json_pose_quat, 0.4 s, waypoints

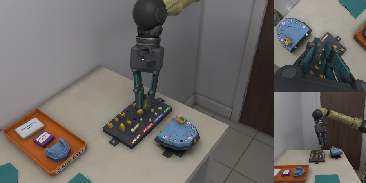R 713 -233 125, 9 37 -93, 98 -21 1, 15. Base. Camera 687 355 635, 6 -77 -63, -100 -3 -6
{"arm": {"position": [0.713, -0.233, 0.125], "rotation": [0.118, -0.763, -0.617, -0.153], "gripper": 0.015}, "base": [0.000, 0.000, 0.000]}

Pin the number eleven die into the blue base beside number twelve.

{"arm": {"position": [0.647, -0.206, 0.127], "rotation": [0.150, -0.608, -0.770, -0.119], "gripper": 0.010}}
